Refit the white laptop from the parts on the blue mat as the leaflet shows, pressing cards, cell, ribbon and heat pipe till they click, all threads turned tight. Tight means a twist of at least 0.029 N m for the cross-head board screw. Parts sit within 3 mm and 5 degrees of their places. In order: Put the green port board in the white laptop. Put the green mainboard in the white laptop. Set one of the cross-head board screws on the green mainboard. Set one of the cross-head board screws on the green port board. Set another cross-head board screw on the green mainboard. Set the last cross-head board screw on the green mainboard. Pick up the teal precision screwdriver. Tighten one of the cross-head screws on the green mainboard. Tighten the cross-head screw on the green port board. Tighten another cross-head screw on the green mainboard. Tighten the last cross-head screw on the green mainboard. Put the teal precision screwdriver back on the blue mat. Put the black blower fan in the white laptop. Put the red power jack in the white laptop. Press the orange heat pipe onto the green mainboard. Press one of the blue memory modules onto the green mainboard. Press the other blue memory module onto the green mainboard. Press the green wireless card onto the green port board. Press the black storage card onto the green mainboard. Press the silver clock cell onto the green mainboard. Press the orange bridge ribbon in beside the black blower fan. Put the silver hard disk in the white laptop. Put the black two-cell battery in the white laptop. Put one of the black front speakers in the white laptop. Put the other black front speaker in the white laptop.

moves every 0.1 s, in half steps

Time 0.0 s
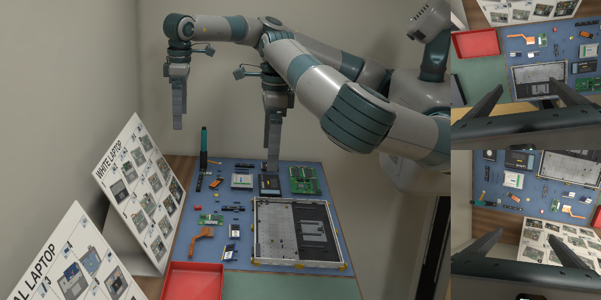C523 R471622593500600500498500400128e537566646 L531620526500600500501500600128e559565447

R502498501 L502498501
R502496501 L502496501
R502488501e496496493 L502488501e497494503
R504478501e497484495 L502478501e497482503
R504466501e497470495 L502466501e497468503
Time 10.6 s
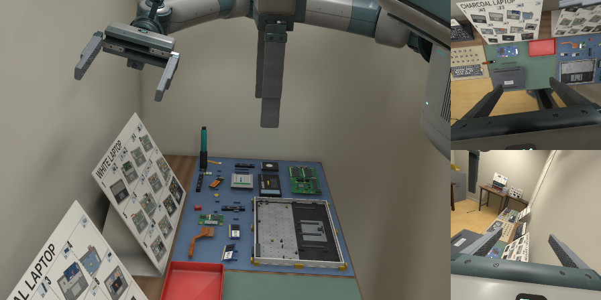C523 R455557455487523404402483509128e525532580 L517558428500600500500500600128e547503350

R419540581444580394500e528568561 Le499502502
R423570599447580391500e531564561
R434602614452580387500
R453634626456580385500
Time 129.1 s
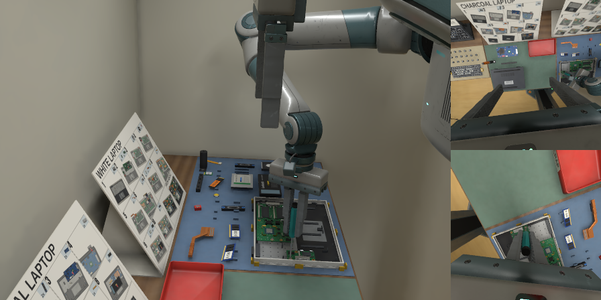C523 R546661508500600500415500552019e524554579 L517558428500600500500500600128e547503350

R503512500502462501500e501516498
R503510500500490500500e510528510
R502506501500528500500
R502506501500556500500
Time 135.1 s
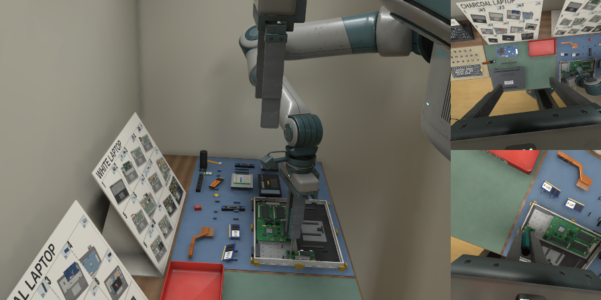C523 R546662508499600501488499599019e528563583 L517558428500600500500500600128e547503350

R503506503497666500500
R502506501497666500500
R502506501500666500500
R502506501500664500500
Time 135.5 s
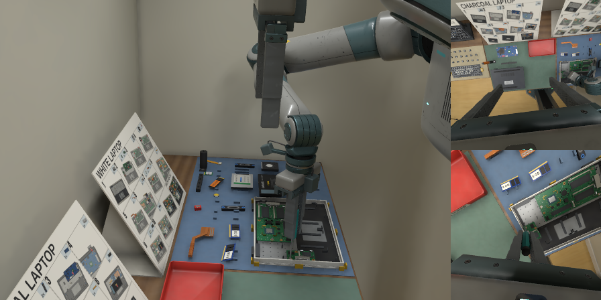C523 R546662508500600500562500578019e534574588 L518558428500600500500500600128e547503350

R503506503499664502500
R503506503499666502500e545568521
R503506503497666500500
R503506503497666500500
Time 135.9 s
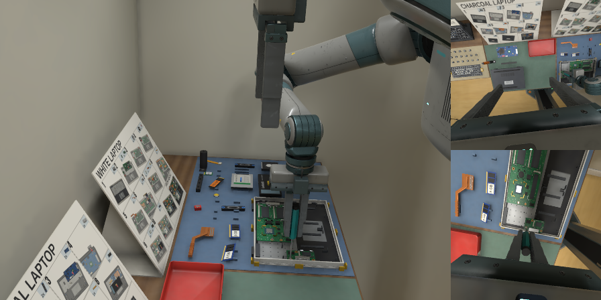C523 R546662508500600501599501489019e540584591 L518558428500600500500500600128e547503350

R502506501497666500500
R502506501499666502500e546564506
R502506501500666500500
R502506501499664502500
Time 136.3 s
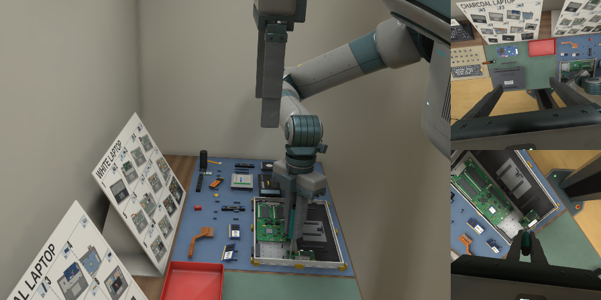C523 R546662508500600501553501415019e547594592 L518558428500600500500500600128e547503350

R502506501497664500500
R502506501497666500500e554566497
R502506501497660500500
R502506501499622502500
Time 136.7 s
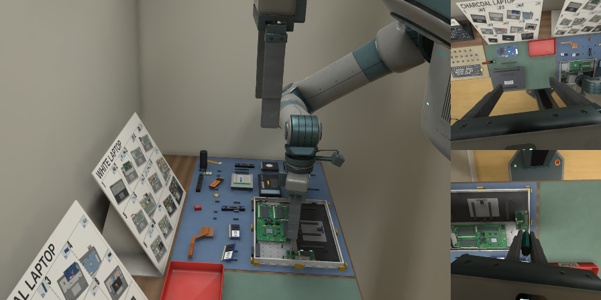C523 R546662508500600501469501405019e554604591 L518558428500600500500500600128e547503350

R503506503499572502500
hold
hold
R502506501
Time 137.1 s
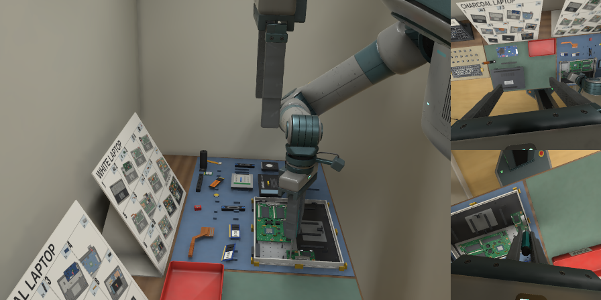C523 R546662508499600500450500413019e558608590 L518558428500600500500500600128e547503350

hold
R502502501500514500500e502500501
R502496501500536500500e492490504
R502492501500526500500
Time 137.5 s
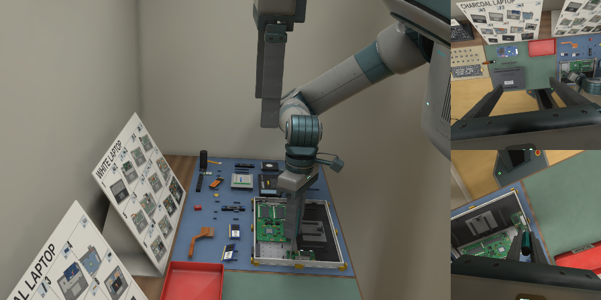C523 R546662508500600501442500418019e557608590 L517558428500600500500500600128e547503350

R502492501500474500500e474466510
R502492501500416500500e463450511
R503494503500376500500e457440512
R503496503500360500500
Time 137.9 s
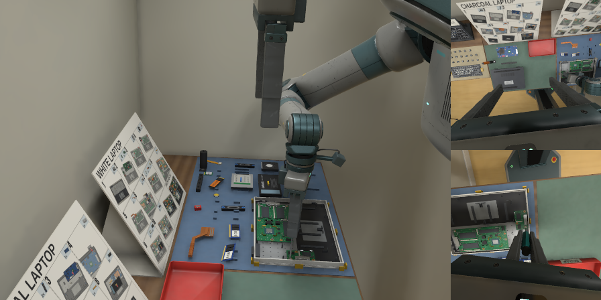C523 R546661508499600500481500402019e552602591 L517558428500600500500500600128e547503350

R503498503500354500500
R502498501501352498500
R502498501501350498500e457438499
R502498501501350498500
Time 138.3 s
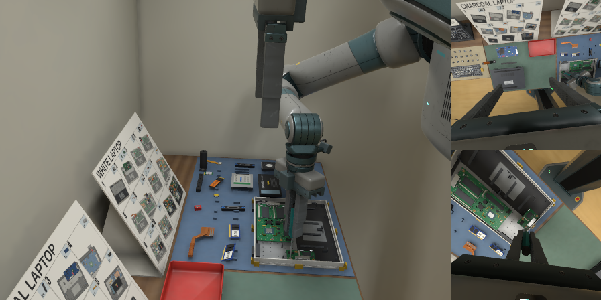C523 R546661508499600500559501420019e546593592 L517558428500600500500500600128e547503350

R502498501500350500500
R502498501500350500500
R502498501500350500500
R502498501501350498500e460438489
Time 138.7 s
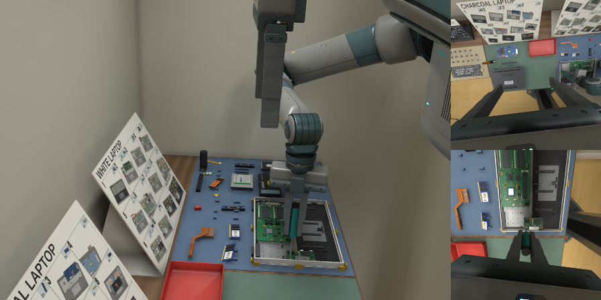C523 R546661508499600500599501490019e540583592 L517558428500600500500500600128e547503350

R502498501501352498500
R502498501500352500500
R503498500500350500500
R503500500500360500500e466440478
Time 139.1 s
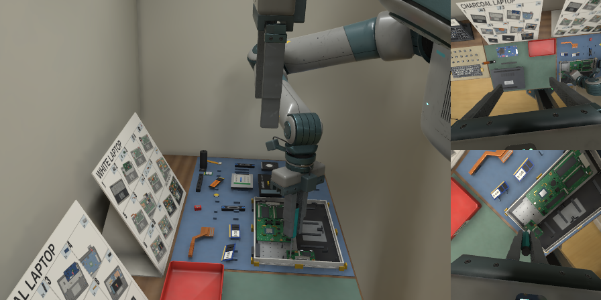C523 R546662508500600500575500566019e534574589 L517558428500600500500500600128e547503350

R503508500500380500500
R502510501500422500500
R502510501500478500500
R502504501500528500500
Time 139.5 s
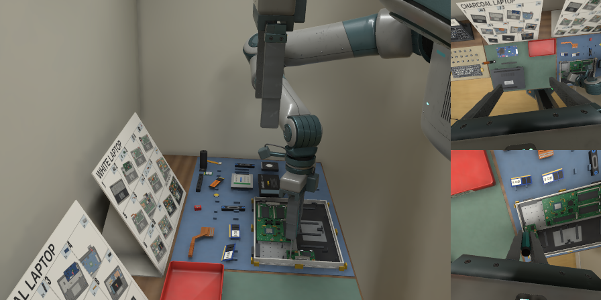C523 R546663508500600500544500590019e531568586 L517558428500600500500500600128e547503350

R502502501500556500500
R502500501500580500500
R502500501500606500500
R502500501500628500500
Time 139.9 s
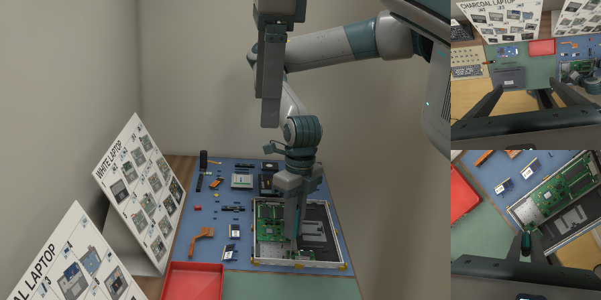C523 R546663508500600500579500561019e534573588 L517558428500600500500500600128e547503350

R502500501500642500500
R503500503500648500500e536556516
R503500503499650502500
R504500501499650502500
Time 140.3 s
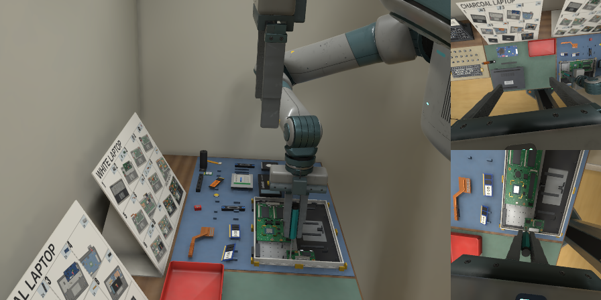C523 R546663508500600500599500484019e539583591 L517558428500600500500500600128e547503350

R503500500500650500500
R503500500500650500500e537558504
R502500501500650500500
R502502501500650500500
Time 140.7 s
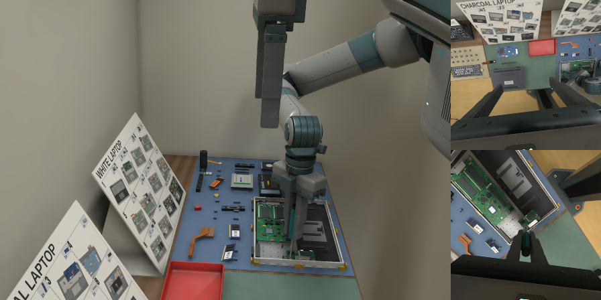C523 R546663508500600500555501416019e546592592 L517558428500600500500500600128e547503350

R502502501500650500500e541556500
R502502501500630500500
R502502501500588500500
hold
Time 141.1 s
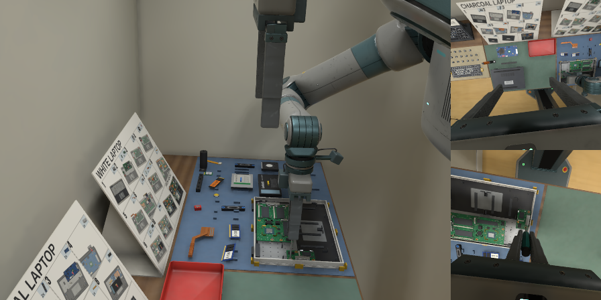C523 R546663508500600500493500400019e552600592 L518558428500600500500500600128e547503350

hold
hold
hold
R503500500500486500500
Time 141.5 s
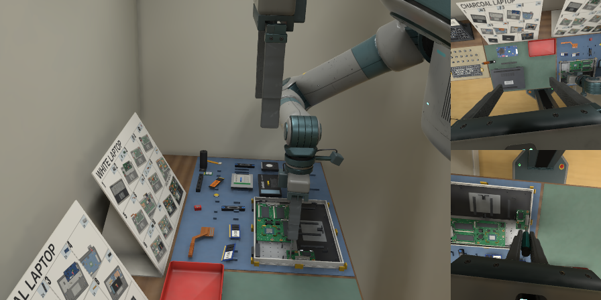C523 R546663508500600500489500401019e552601592 L517558428500600500500500600128e547503350

R502500501500472500500
R502496501500472500500
R502488501
R503476503502486501500
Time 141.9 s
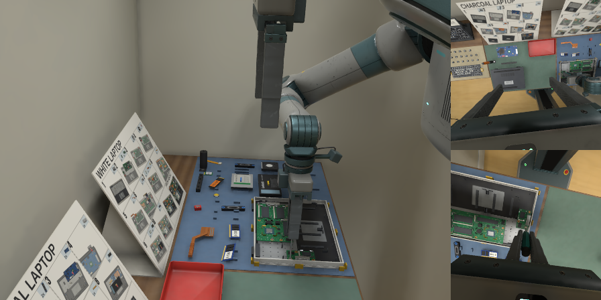C523 R546662508500600500501500400019e551600592 L517558428500600500500500600128e547503350

R502466504502478501500
R499470507500448500500
R496480515500418500500e476450517
R493490518500394500500e475442521
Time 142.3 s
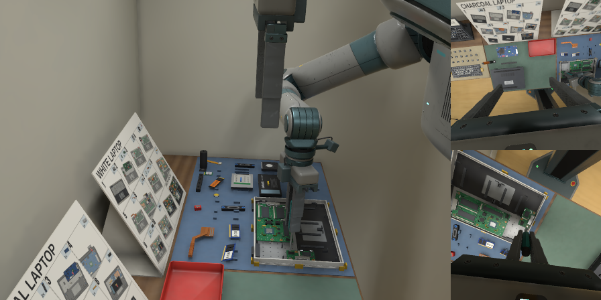C523 R546658509500600500531501405019e548595593 L517558428500600500500500600128e547503350

R492494522500382500500e477440522
R492494522500378500500e480440522
R492494522501378498500
R492494522501376498500
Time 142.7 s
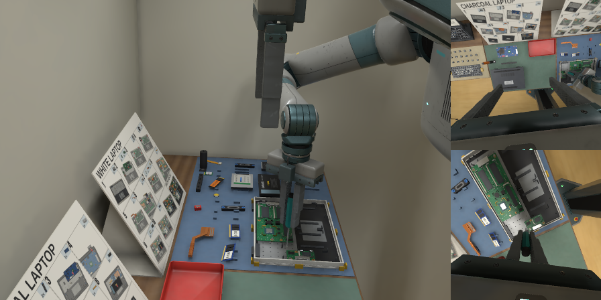C523 R544658513500600500583500445019e545586597 L517558428500600500500500600128e547503350

R492496522501376498500
R492498522500376500500
R492498522500376500500
R492498522500376500500e487446516
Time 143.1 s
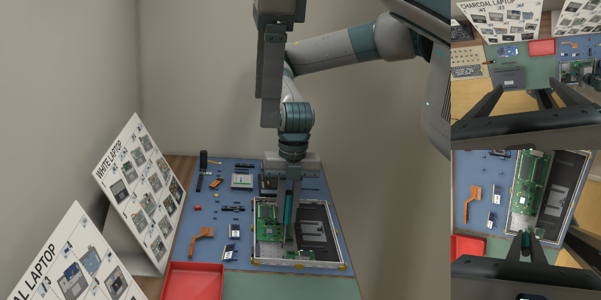C523 R543658516500600500600500502019e543578599 L517558428500600500500500600128e547503350

R492498522500376500500e487444513
R492498522500376500500
R492498522500376500500
R492500522500376500500
